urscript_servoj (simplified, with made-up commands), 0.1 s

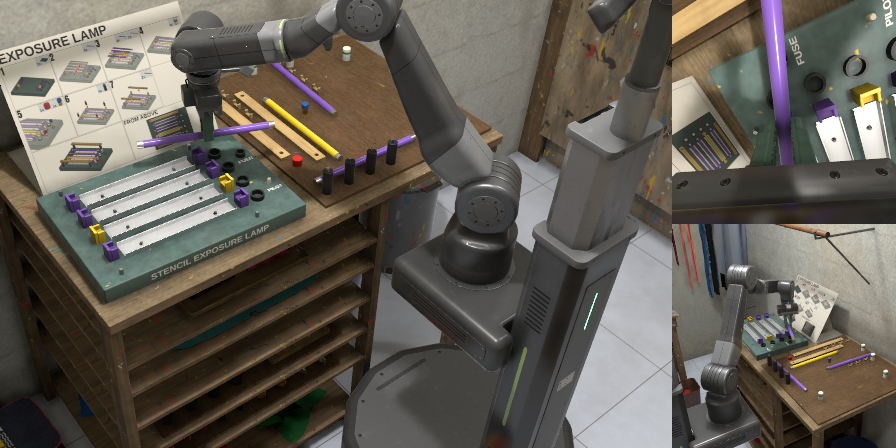R joints -38 43 63 0 74 -32, 564 312 108, 0 0 -100, -94 34 0, 15. Torso joints 354. Base. Camera -714 1057 1135, 57 -50 -65, -62 -78 5
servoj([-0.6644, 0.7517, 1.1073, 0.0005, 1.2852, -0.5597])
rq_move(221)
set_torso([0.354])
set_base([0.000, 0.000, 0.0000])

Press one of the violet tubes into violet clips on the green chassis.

servoj([-0.7307, 0.8191, 0.9879, 0.0018, 1.3298, -0.5990])
rq_move(255)
